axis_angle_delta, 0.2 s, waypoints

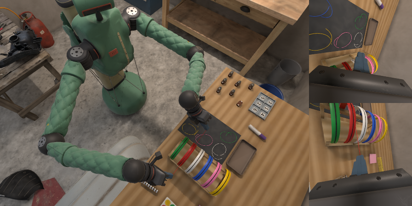R 946 -416 980, 59 39 -71, 76 5 65, 0. L 951 -113 977, 68 3 -73, 73 -6 68, 0. Base. Camera 908 -454 1779, -29 31 -91, 76 65 -2

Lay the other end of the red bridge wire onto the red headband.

right position: 0.0 0.0 -1.0; rotation: -0.74 0.32 -0.59 0.1
left position: 0.1 0.0 -1.0; rotation: 0.56 -0.43 0.71 0.1
base: 0.0 0.0 0.0
